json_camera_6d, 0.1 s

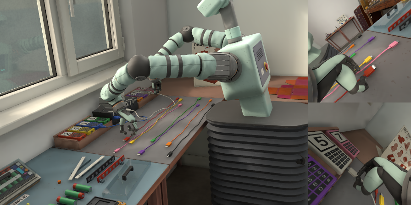R 17 -47 1933, 3 94 33, 44 -31 84, 0, tips 14 32 91, 16 43 92, 5 38 52. L -109 143 1443, 0 99 16, -90 -7 44, 10, tips 15 -24 90, 14 -56 92, 5 -36 62. Base. Camera 573, -8 -95 -30
{"right": {"position": [0.017, -0.047, 1.933], "rotation": [-0.898, -0.123, 0.423, 0.440, -0.305, 0.844], "gripper": 0.000, "thumb": [0.014, 0.032, 0.091], "index": [0.016, 0.043, 0.092], "middle": [0.005, 0.038, 0.052]}, "left": {"position": [-0.109, 0.143, 1.443], "rotation": [-0.445, 0.140, -0.885, -0.896, -0.070, 0.439], "gripper": 0.010, "thumb": [0.015, -0.024, 0.090], "index": [0.014, -0.056, 0.092], "middle": [0.005, -0.036, 0.062]}, "base": [0.000, 0.000, 0.000]}

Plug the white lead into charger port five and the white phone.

{"right": {"position": [0.014, -0.047, 1.935], "rotation": [-0.898, -0.125, 0.422, 0.440, -0.306, 0.844], "gripper": 0.000, "thumb": [0.017, 0.048, 0.081], "index": [0.020, 0.028, 0.080], "middle": [0.005, 0.038, 0.053]}, "left": {"position": [-0.109, 0.143, 1.443], "rotation": [-0.445, 0.140, -0.885, -0.896, -0.070, 0.439], "gripper": 0.010, "thumb": [0.015, -0.023, 0.091], "index": [0.014, -0.056, 0.091], "middle": [0.005, -0.037, 0.063]}, "base": [0.000, 0.000, 0.000]}
